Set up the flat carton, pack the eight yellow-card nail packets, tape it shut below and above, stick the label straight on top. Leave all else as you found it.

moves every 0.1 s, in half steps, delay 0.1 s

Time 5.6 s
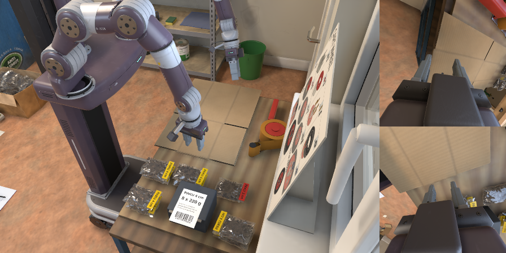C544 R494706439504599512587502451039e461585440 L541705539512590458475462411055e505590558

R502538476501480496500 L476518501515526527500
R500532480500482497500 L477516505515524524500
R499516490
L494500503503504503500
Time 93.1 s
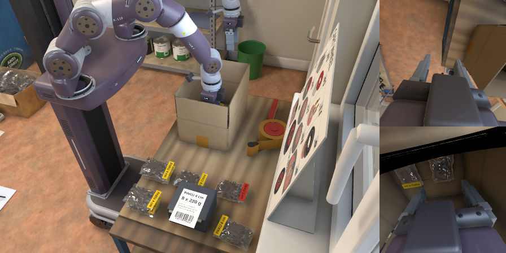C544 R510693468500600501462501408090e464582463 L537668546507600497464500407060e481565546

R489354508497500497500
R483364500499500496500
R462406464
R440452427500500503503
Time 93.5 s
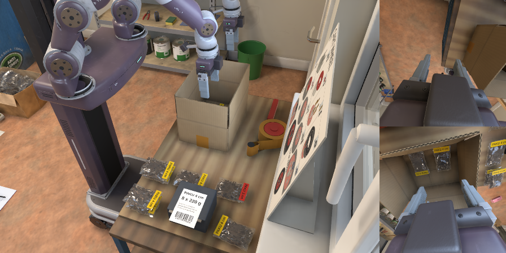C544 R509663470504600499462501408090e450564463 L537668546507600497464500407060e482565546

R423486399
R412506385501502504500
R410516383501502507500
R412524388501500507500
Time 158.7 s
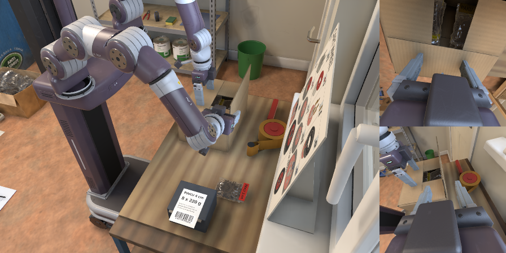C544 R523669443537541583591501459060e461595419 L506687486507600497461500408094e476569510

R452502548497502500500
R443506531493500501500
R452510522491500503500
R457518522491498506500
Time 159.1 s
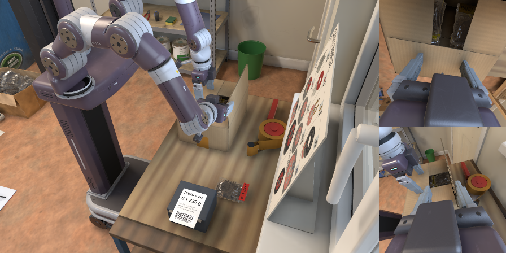C544 R518670455538543582591500458061e460588425 L506687486507600497461500408094e476569510

R457524522491498508500
R459532521491498508500
R463536520491498506500
R469540517491498506500
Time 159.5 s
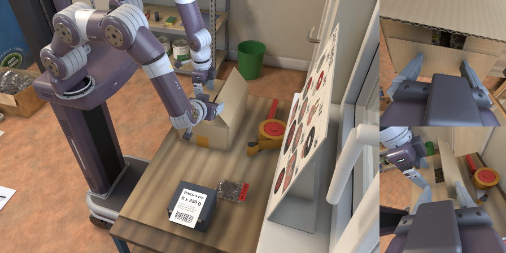C544 R510674458537550579591500458060e458585427 L506687486507600497461500408094e476569510

R474542514491498508500
R479546513491500508500
R483546508491500506500 L493510507500496503500
R489530506 L507490510497488503500
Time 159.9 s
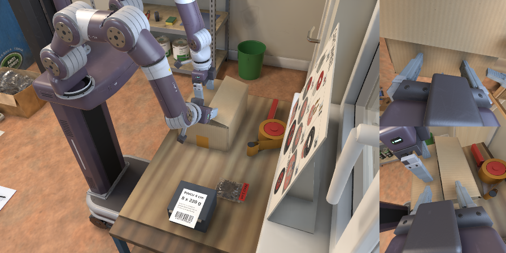C544 R505683460535556575591500458060e458587429 L506687486507600497461500408094e476569510

L528470509494474503490
R496506504499500504500 L569468499487448498500
L600482494482426496492
L616492492479416496500
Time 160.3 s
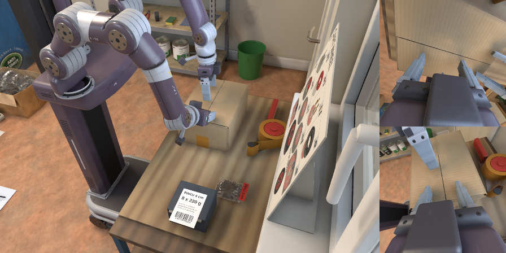C544 R504685460534558574591500458060e459589429 L513683487508599493481495402084e478568513

L617492491480416494493
L616492492480414494500
L615492494480414494493
L612500491482418493500
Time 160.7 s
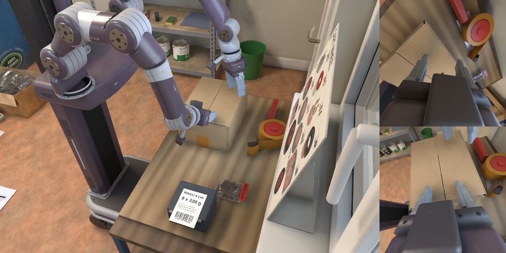C544 R504685460534558574591501458060e459588429 L538681485517598486541480411069e487574516

L609514488483424494500
L596546484489436500500
L578576479494450503500
L554594481500468506500
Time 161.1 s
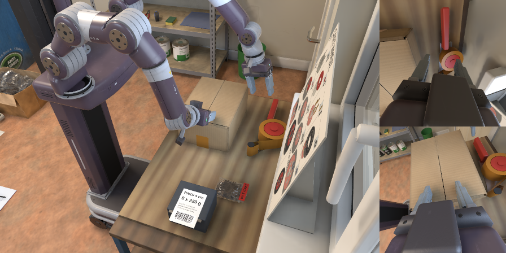C544 R504685460534558574591501458060e459588429 L561685482525596487581472449062e497588514

R497506503 L533592488501482507500
L516558496500490503500
L503522500
hold
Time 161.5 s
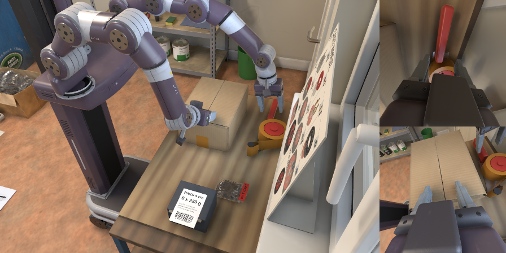C544 R504685460534558574591501458060e459588429 L570703480522597492590477464062e504611511

hold
L500530500501502504500
L503562500503500509500
L506568500503500509500
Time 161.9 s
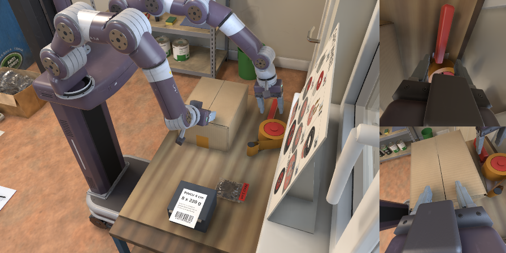C544 R504685461534558574591501458060e459589429 L570705479521597492590477464062e504614510

L503552500503500506500
L499528501
L497508500500500500500
hold
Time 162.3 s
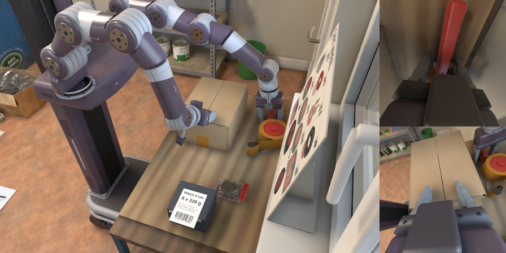C544 R504685460534558574591501458060e459588429 L571717479516598494591482463062e505631510

L497498500500500500460
L499498501500500500460
L499498501500500500460
L499498501500500500490
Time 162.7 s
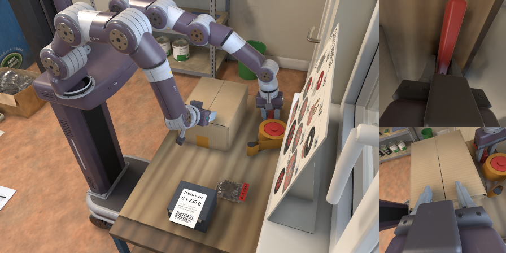C544 R504685460534558574591501458060e459588429 L571717479516598494591483463029e505631510

L500500500500500500490
L500500500499500499490
L500500500499500499490
hold
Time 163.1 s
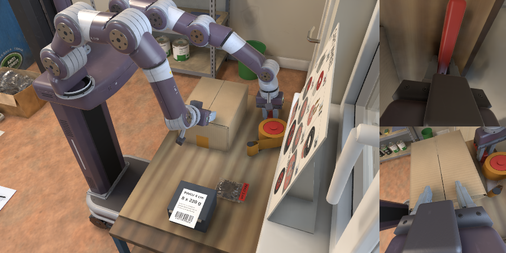C544 R504685460534558574591501458060e459589429 L571716479516599494591483463027e505632511

hold
hold
hold
L496468501497500494500
L490432504494500489500
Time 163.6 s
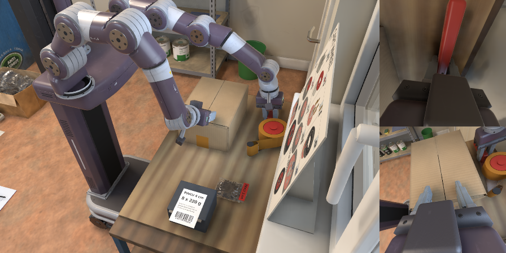C544 R504685460534558574591501458060e459589429 L571716479516599494591483463027e505632510

L480392506492500486500
L466374511490500487500
L469364511490500487500
L474370511489502486500
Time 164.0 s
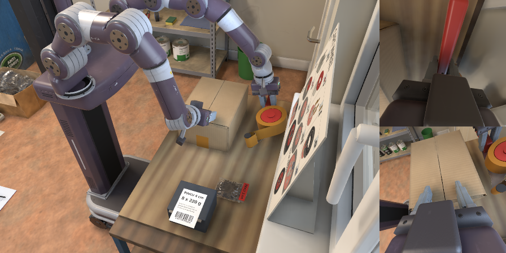C544 R504685460534558574591501458060e459588429 L567698481525596490589473464026e501602512

L474388511486510472500
L472406517485516456500
L466412520486520449500
L462416521489520446500
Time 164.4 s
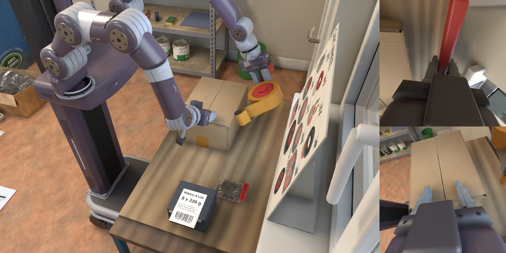C544 R504685460534558574591501458060e459588429 L561674484545587479578450462026e489576518

L459424524491516445500
L456434527493514445500
L449444531495512443500
L443454536495510441500
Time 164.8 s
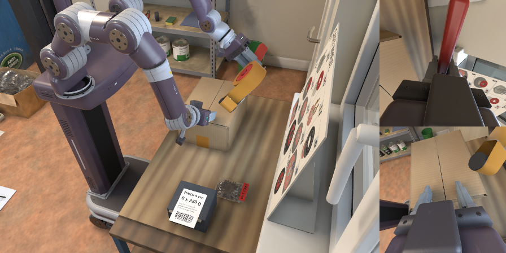C544 R504685461534558574591501458060e459589429 L551658489572561466546422457026e476565525

L437464539496506439500
L433472543499502439500
L430478546500500441500
L432480545500498443500
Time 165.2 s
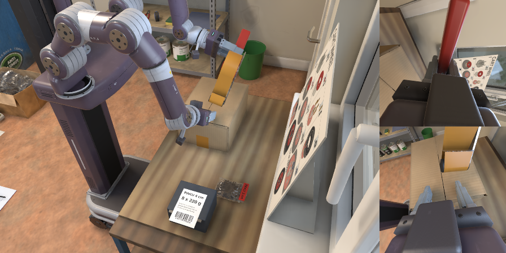C544 R504685461534558574591501458060e459589429 L537650498589524461506410457026e472570527

L457486528500496463500
L486494508
Le476508510
L501500499497500500500
